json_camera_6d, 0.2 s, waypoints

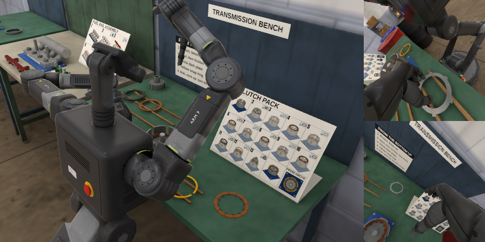R 36 -230 1158, -2 84 54, 72 -36 59, 96, tips 15 -12 123, 21 106 124, 4 106 125, -13 107 122, -28 104 102. L -273 49 1397, -1 84 55, -50 -48 72, 31, tips 15 -15 125, 15 -79 126, 6 -43 75, -10 -40 66, -22 -39 59. Base. Camera 1713, 2 -84 -55
{"right": {"position": [0.036, -0.230, 1.158], "rotation": [-0.692, -0.404, 0.599, 0.722, -0.364, 0.588], "gripper": 0.096, "thumb": [0.015, -0.012, 0.123], "index": [0.021, 0.106, 0.124], "middle": [0.004, 0.106, 0.125], "ring": [-0.013, 0.107, 0.122], "little": [-0.028, 0.104, 0.102]}, "left": {"position": [-0.273, 0.049, 1.397], "rotation": [-0.866, 0.263, -0.424, -0.499, -0.480, 0.721], "gripper": 0.031, "thumb": [0.015, -0.015, 0.125], "index": [0.015, -0.079, 0.126], "middle": [0.006, -0.043, 0.075], "ring": [-0.010, -0.040, 0.066], "little": [-0.022, -0.039, 0.059]}, "base": [0.000, 0.000, 0.000]}

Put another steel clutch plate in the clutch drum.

{"right": {"position": [0.036, -0.230, 1.158], "rotation": [-0.692, -0.403, 0.599, 0.722, -0.362, 0.589], "gripper": 0.096, "thumb": [0.015, -0.012, 0.123], "index": [0.021, 0.106, 0.124], "middle": [0.004, 0.106, 0.125], "ring": [-0.013, 0.107, 0.122], "little": [-0.028, 0.104, 0.102]}, "left": {"position": [-0.274, 0.057, 1.404], "rotation": [-0.866, 0.263, -0.424, -0.499, -0.480, 0.721], "gripper": 0.031, "thumb": [0.015, -0.015, 0.125], "index": [0.014, -0.079, 0.126], "middle": [0.006, -0.043, 0.075], "ring": [-0.010, -0.040, 0.066], "little": [-0.022, -0.039, 0.060]}, "base": [0.000, 0.000, 0.000]}
